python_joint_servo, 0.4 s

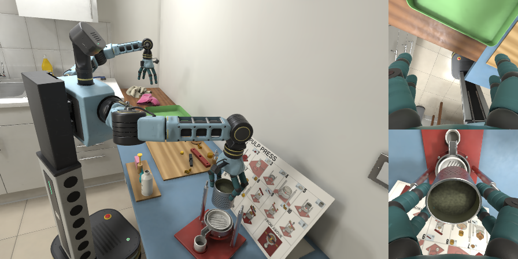R joints 61 127 -66 82 -73 92 52, 164 -692 1026, 0 1 -100, 6 100 1, 61, tips 19 -38 130, 19 39 131, -19 39 131, -19 -38 131. L joints 120 32 -101 69 -68 104 -53, 536 198 1132, 0 0 -100, 0 -100 0, 112, tips 19 66 131, 19 -66 131, -19 -66 131, -19 66 131. Torso joints 660. Base. Camera -354 -947 1508, 70 56 -45, 66 -75 10
right.servo_j([1.059, 2.210, -1.153, 1.424, -1.272, 1.613, 0.910])
right.gripper.move(0.061)
right.move_thumb(0.019, -0.038, 0.130)
right.move_index(0.019, 0.039, 0.131)
right.move_middle(-0.019, 0.039, 0.131)
right.move_ring(-0.019, -0.038, 0.131)
left.servo_j([2.097, 0.556, -1.760, 1.203, -1.186, 1.818, -0.919])
left.gripper.move(0.112)
left.move_thumb(0.019, 0.066, 0.131)
left.move_index(0.019, -0.066, 0.131)
left.move_middle(-0.019, -0.066, 0.131)
left.move_ring(-0.019, 0.066, 0.131)
torso.move(0.660)
base.move(0.000, 0.000, 0.000)

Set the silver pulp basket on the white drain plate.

right.servo_j([1.120, 2.197, -1.376, 1.490, -1.301, 1.420, 0.926])
right.gripper.move(0.046)
right.move_thumb(0.019, -0.022, 0.128)
right.move_index(0.019, 0.013, 0.126)
right.move_middle(-0.019, 0.013, 0.126)
right.move_ring(-0.019, -0.014, 0.126)
left.servo_j([2.097, 0.556, -1.760, 1.202, -1.186, 1.819, -0.919])
